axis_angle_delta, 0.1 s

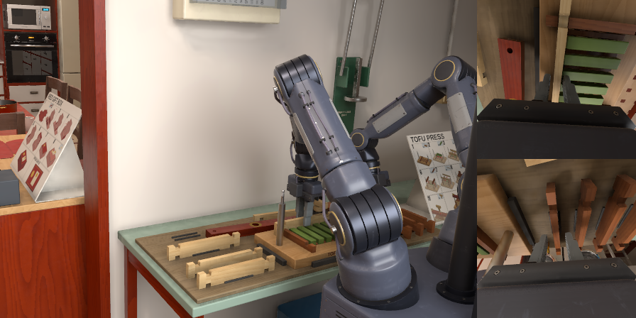R 413 -231 871, -38 0 -93, -1 -100 0, 32. L 470 3 870, 1 -1 -100, -100 0 -1, 22. Base. Camera -591 919 1402, 81 -53 -25, -53 -84 5

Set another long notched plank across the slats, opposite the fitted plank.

right position: 0.0 0.0 0.0
left position: 0.0 0.0 2.2; rotation: -0.03 -0.18 0.98 0.1
base: 0.0 0.0 0.0
